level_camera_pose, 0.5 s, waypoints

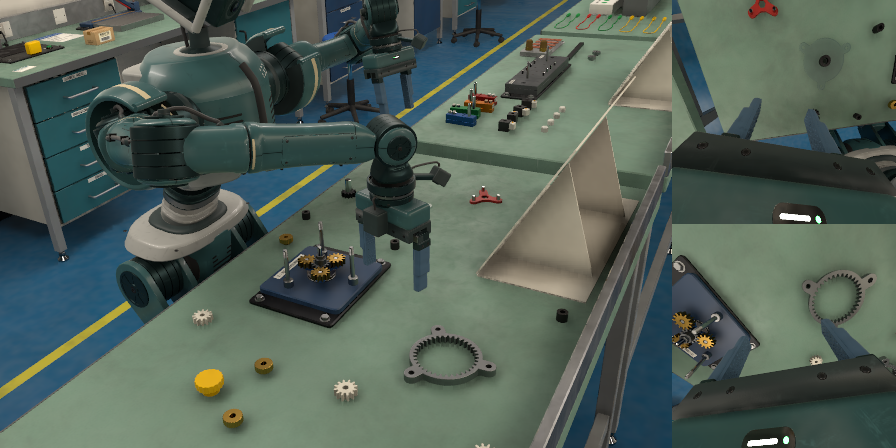R 54 552 896, 0 100 0, 65 0 -76, 99. L 103 479 1445, 13 98 -16, -79 0 -62, 61. Base. Camera 669, -3 46 89, 100 6 0
R514638474500600500565500424099 L526620611513598484421500438061 B500500500

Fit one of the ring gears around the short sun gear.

R530642455501600499555499416110
